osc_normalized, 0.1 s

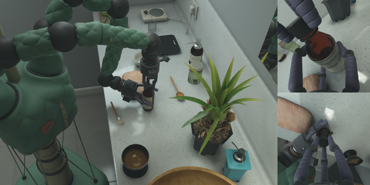R 426 357 157, -1 0 -100, 97 24 -1, 29. L 441 374 65, 92 30 -26, 31 -95 -2, 74. Camera 923 -442 1110, -39 56 -73, 82 57 0

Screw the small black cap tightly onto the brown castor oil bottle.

[0.000, 0.000, 0.000, 0.000, 0.000, 0.000, 0.02, 0.000, 0.000, 0.000, 0.000, 0.000, 0.000, -0.84]
